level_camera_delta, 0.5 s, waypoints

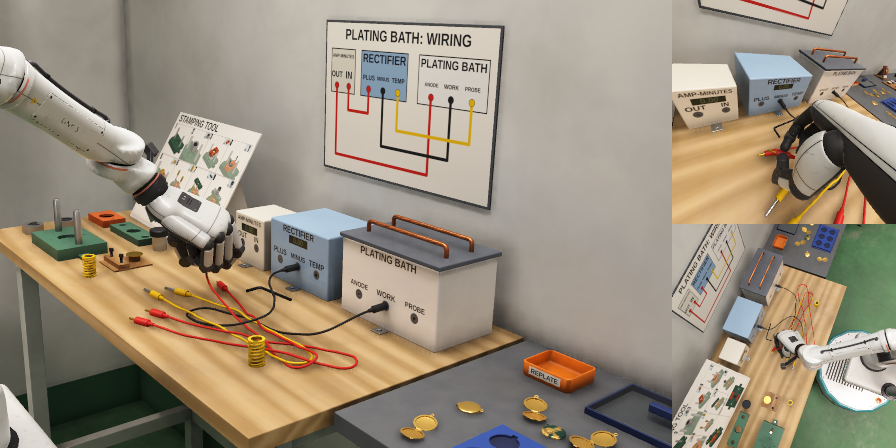R -229 477 1402, 3 94 33, 99 1 -14, 0, tips 26 53 154, 27 79 157, 9 63 95, -14 59 85, -30 58 77. Base. Camera 1323, 1 26 97, 100 -2 0

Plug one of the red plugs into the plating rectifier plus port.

R535482519494540502501t502516491i502484491m500500500r500500500l501500500 B501500500
